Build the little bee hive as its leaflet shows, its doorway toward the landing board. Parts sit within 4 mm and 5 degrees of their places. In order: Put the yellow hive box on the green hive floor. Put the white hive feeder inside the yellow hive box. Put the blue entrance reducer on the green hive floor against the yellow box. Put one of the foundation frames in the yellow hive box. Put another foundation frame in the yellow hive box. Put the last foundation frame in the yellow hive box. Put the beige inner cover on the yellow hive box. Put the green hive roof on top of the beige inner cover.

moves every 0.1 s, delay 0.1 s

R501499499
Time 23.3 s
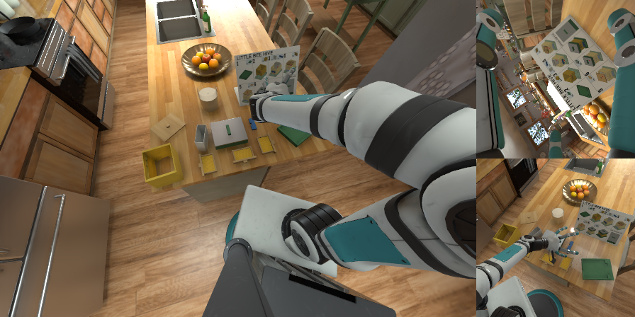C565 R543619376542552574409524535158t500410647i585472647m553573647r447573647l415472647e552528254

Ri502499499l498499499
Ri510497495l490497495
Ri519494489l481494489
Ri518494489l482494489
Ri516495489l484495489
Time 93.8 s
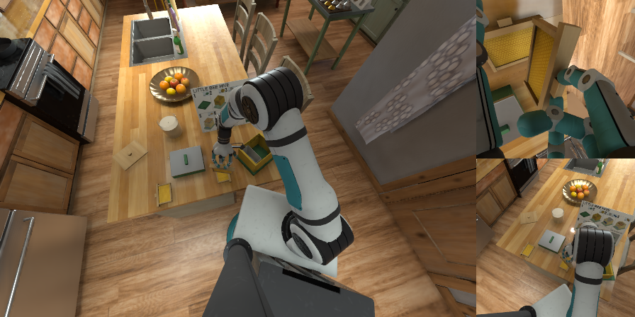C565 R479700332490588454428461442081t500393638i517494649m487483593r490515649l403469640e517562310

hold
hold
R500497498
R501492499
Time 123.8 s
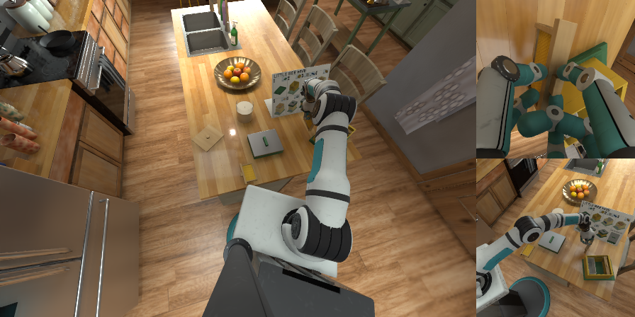C565 R619703423541591503578467446027t500471647i519490651m487483593r492512648l473491647e573597334

R512446491502489501500
R519445487503487501500
R526450484503486501500
R535458480502486501500
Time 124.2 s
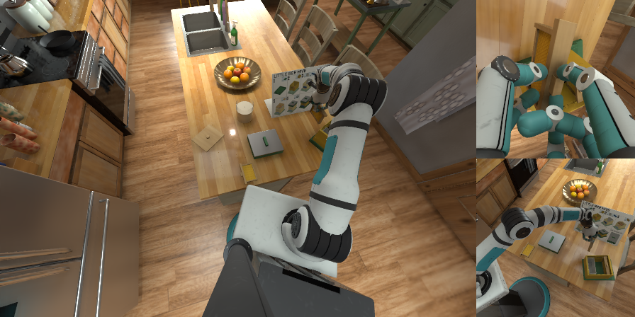C565 R624681420538591513586470458027t500471647i519490651m487483593r492512647l473491647e575575325

R542467476502486501500
R547477473503486501500
R549487472503487501500
R546499473502488501500
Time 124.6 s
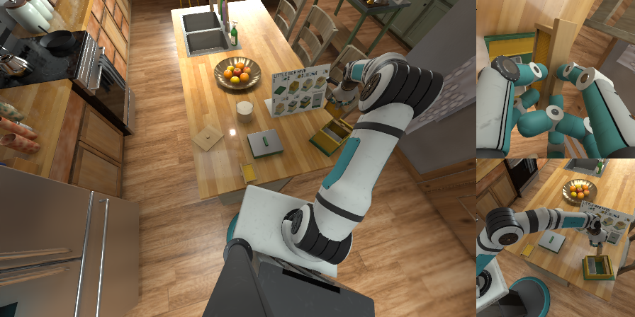C565 R641666411533591525593472477027t500471647i519490651m487483593r492512647l473491647e583562313

R540510477502489501500
R530525483502490501500
R521538487502492501500
R511546492501495500500
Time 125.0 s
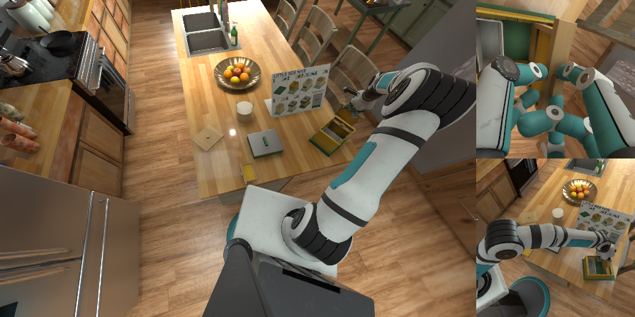C565 R659671402526591533596475492027t500471647i519490651m487483593r492512647l473491647e592563309

R503548496
R499543498
R499535499
R499525499
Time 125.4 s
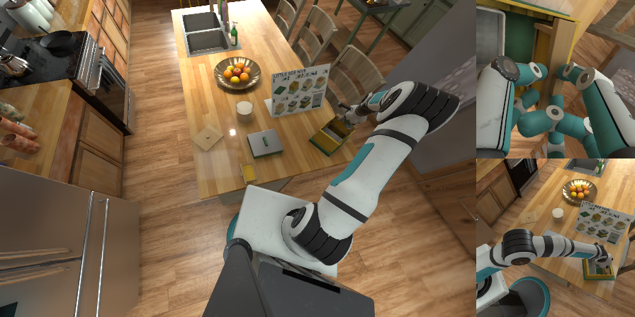C565 R662692400525591534597475496027t500471647i519489651m487483593r492512647l473491647e598573312

R499518498
R499510498
R500505499
R500502499
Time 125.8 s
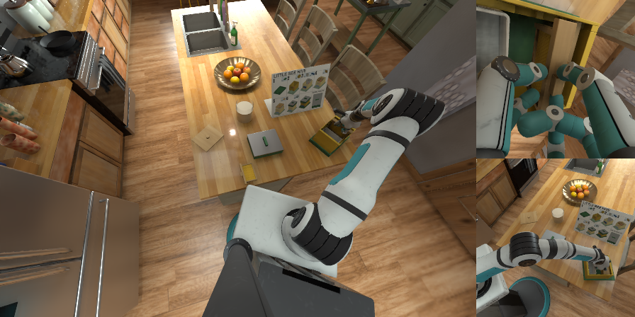C565 R661701400525590535597475496027t500471647i519489651m487483593r492512647l473491647e600578315

hold
hold
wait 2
R498499500
hold
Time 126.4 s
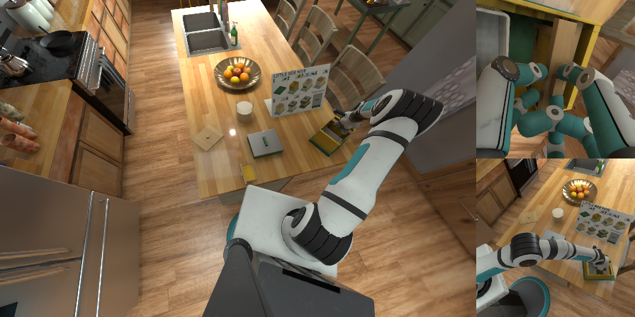C565 R662702400525590535597475496027t500471647i519489651m487483593r492512647l473491647e600579315

hold
hold
R500499499498500501500
R501500500496499503500
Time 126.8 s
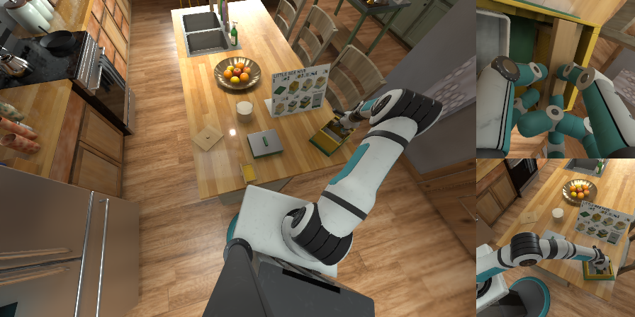C565 R661702400525591534597475496027t500471647i519489651m487483593r492512647l473491647e600579315

R501502500496500503500
R501503500496500504500
R499503501497500504500
R499501501497500504500
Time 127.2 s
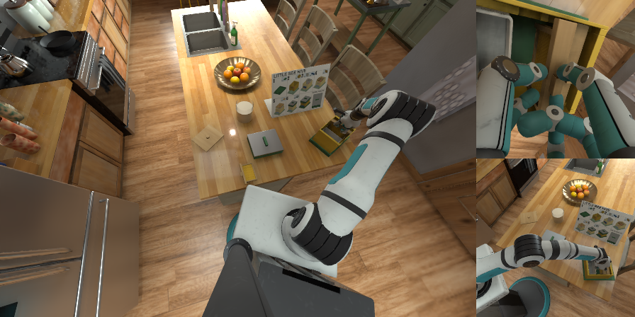C565 R662703401519594528598480498027t500471647i519489651m487483593r492512647l473491647e601583316

R499503499499500504500
R501506498501500504500
R500508498
R500507498501500501500
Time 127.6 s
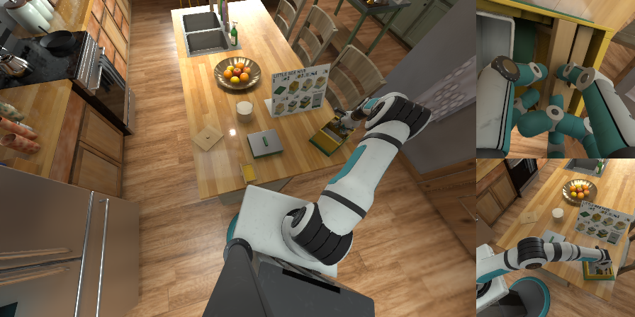C565 R662706401514595527599486498027t500471647i519489651m487483593r492512647l473491647e603586317

R500504499
R501502499
R501502500
R502502500
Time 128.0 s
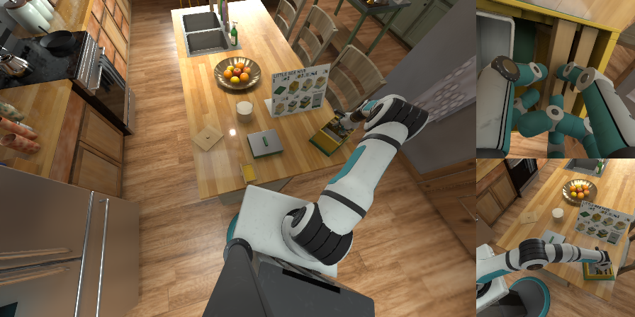C565 R662708401514595528599486498027t500471647i519489651m487483593r492512647l473491647e603588317

R500502499502500497500
R497502497505500494500
R496501496506500493500
R496501496506500493500
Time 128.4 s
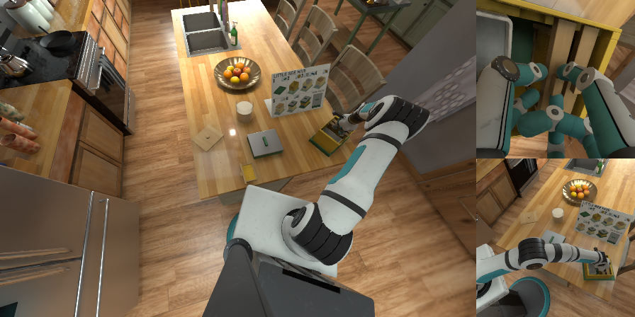C565 R662710401519593532598481497027t500471647i519489651m487483593r493512647l473491647e603587317

R497501498504500496500
hold
hold
hold
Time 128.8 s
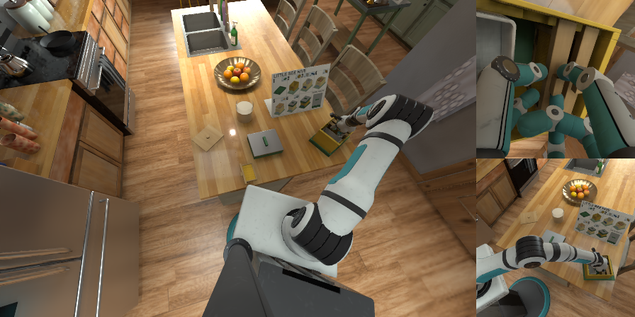C565 R661710400523590536597476496027t500471647i520489651m487483593r493512647l473491647e602585317

Ri505498501r496506500
Ri507499500r495506500
Ri508499500
Ri508500500r495506500
Ri504500499r495506499
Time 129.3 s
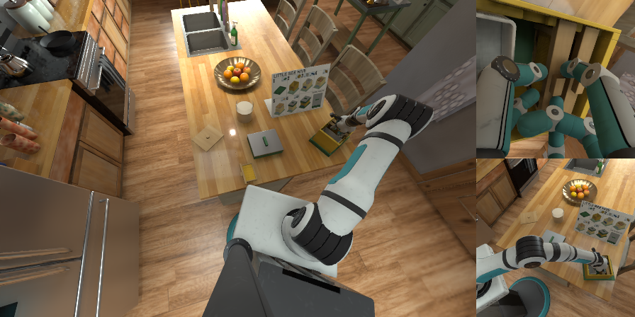C565 R661710400523590536597476496031t500471647i526489651m487483593r489517647l473491647e602585317

Ri500501498r495506499
Ri500501498r495506500
Ri501501498
Ri502501498
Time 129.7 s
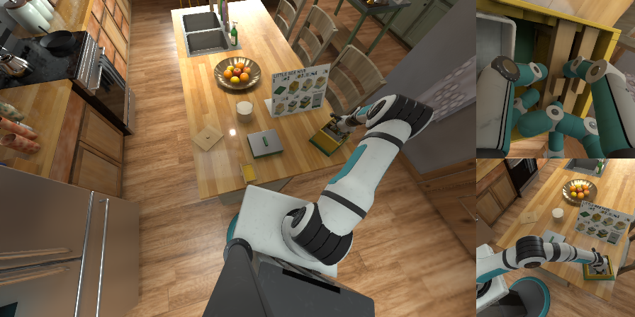C565 R661710400523590536597476496036t500471647i528489649m487483593r484523646l473491647e602585317

Ri501501498
hold
hold
R500493499
R499485499501500499500
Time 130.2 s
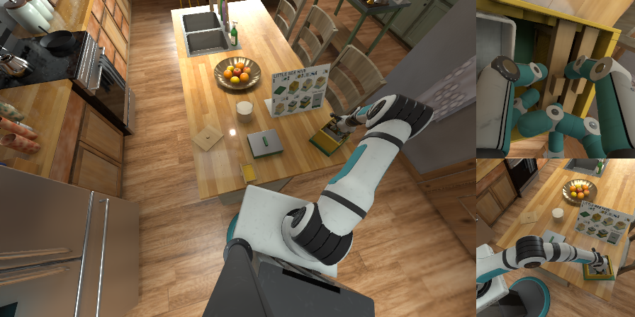C565 R661710400523590536597476496038t500471647i529491647m487483593r482525646l473491647e602585317

R498474498
R495468498501499499500
R482469498500497499500
R467476498498495500500
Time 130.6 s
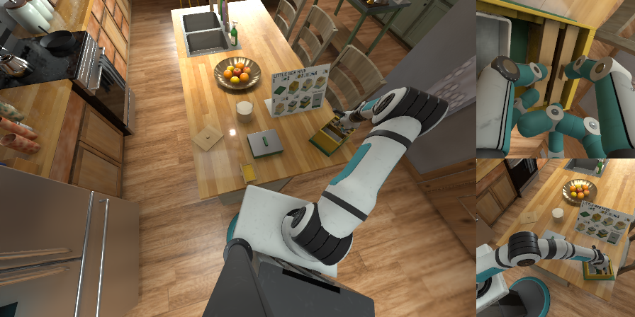C565 R659699400524589538597475497038t500471647i529491647m487483593r482525647l473491647e599577314

R454483497496492501500
R444488496494489502500
R440493494492486502500
R440497492490483500500
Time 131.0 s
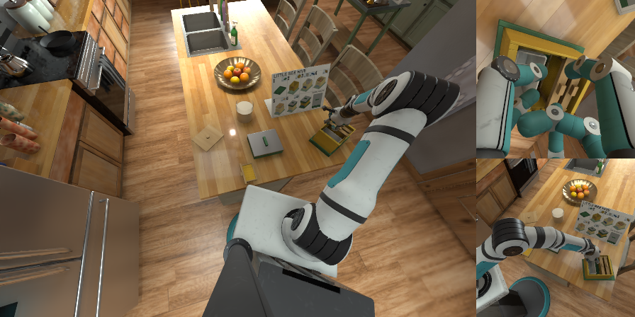C565 R638692399518592535596476513038t500471647i529491647m487483593r482525647l473491647e590566312

R441499490490481499500
R440499489490480498500
R440500487491479497500
R441501485492478497500
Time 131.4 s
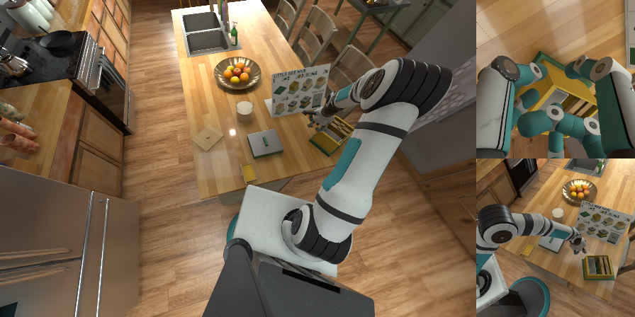C565 R611692394512596525587478544038t500471647i529491647m487483593r482525647l473491647e579559312

R442501483492477496500
R443501482492476496500
R443502480491475496500
R444503478490474495500
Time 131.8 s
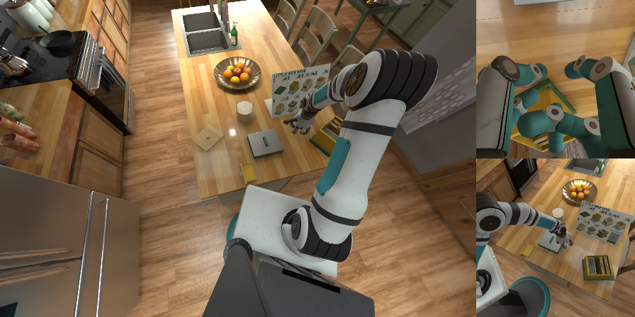C565 R585693387511598517564480574038t500471647i529491647m487483593r482525647l473491647e567554311

R444504476490474494500
R445505475489474494500
R448506474488474493500
R451506474487474492500
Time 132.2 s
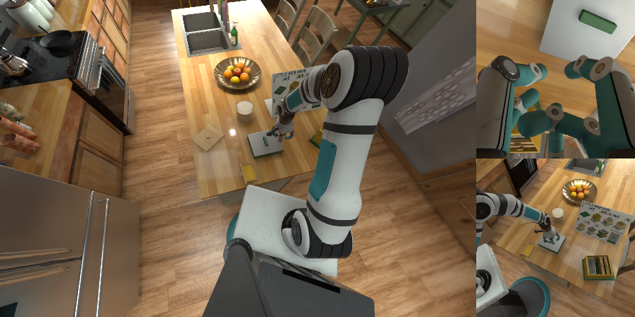C565 R560695376517598507527489596038t500471647i529491647m487483593r482525647l473491647e553551311

R454507474486475490500
R456508474486476489500
R459508474486476488500
R462509474486477486500
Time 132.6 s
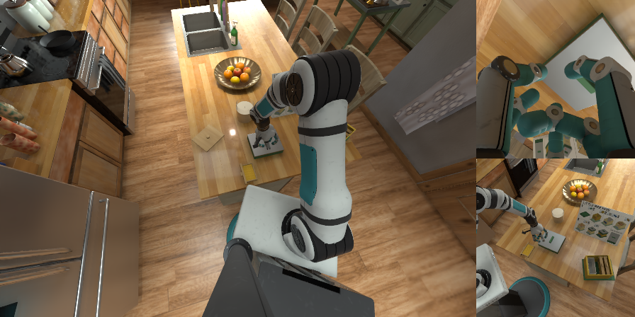C565 R540698365533594495488509599038t500471647i529491647m487483593r482525647l473491647e538554312

R464510474487477485500
R465511474487478484500
R467512475488479483500
R469514475490479482500
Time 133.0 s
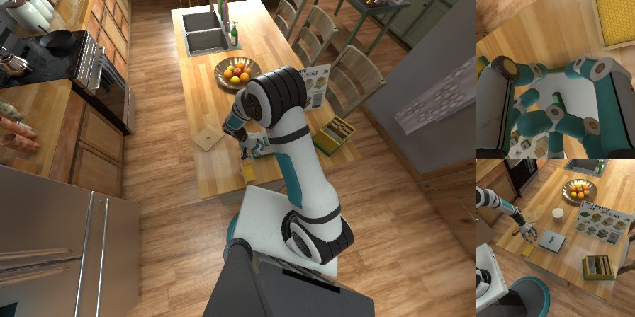C565 R524703354557582493460535585038t500471647i529491647m487483593r482525647l473491647e519563312

R470515474491480482500
R471517474492481483500
R472521474494481485500
R473525473495482487500
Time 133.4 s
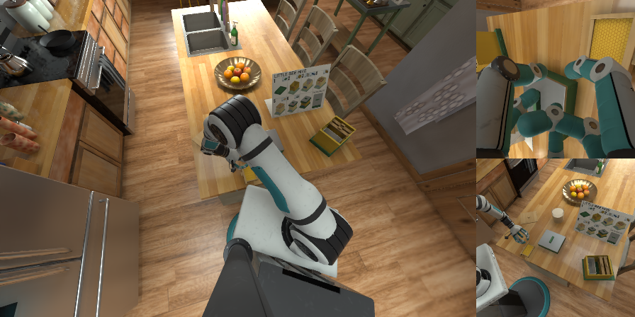C565 R511710343577563504450558564038t500471647i529491647m487483593r482525647l473491647e499577308

R476529475496484489500
R481532479497487492500
R488531485498492495500
R493526491499495497500
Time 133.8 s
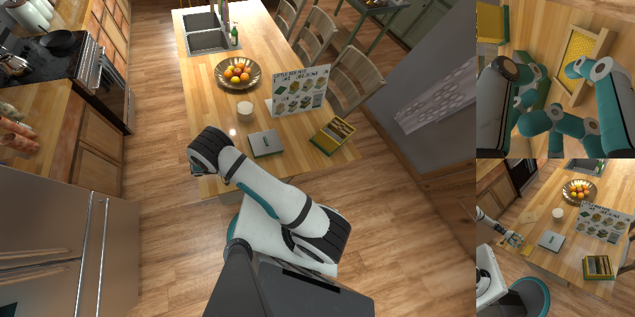C565 R502723334584551519447569549038t500471647i529491647m487483593r482525647l473491647e484595300

R497519496
R500511499
R501505499
R501501499
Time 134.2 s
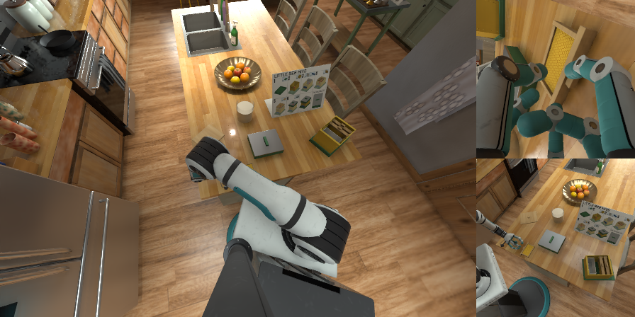C565 R500730332584549522447570547038t500471647i529491647m487483593r482525647l473491647e480605298

hold
hold
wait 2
R502499500
hold
